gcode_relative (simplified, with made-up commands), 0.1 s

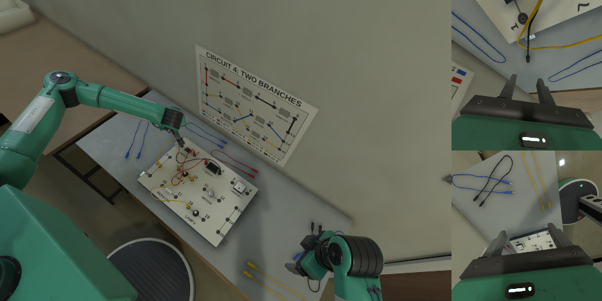R 474 -427 254, 3 17 -98, -99 17 0, 90. L 643 273 97, 29 48 -83, -83 56 3, 45. Base. Camera 262 -276 898, 45 28 -84, 61 -79 6

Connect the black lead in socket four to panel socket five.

T2 G91 G1 X0.7 Y4.6 Z-6.1 A-0.1 B-0.4 C0.3 S44.6
